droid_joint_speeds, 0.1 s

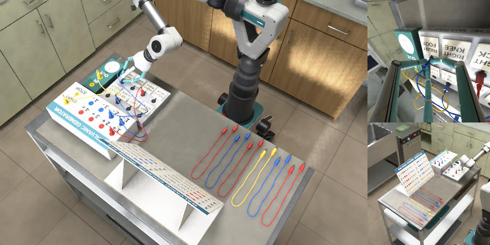R joints 123 51 -128 136 62 -97 19, 556 -324 72, 38 -53 -76, 50 81 -31, 9, tips 0 -11 198, 9 6 197, -10 3 198. Torso joints 273. Base. Camera 1078 501 1157, -41 -36 -84, -67 74 1

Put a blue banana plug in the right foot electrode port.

[0.00, 0.00, 0.00, 0.00, 0.00, 0.00, 0.00, 0.89, 0.000, 0.011, -0.011, -0.010, -0.011, -0.012, 0.012, -0.009, -0.011, 0.000, 0.000, 0.000, 0.00]
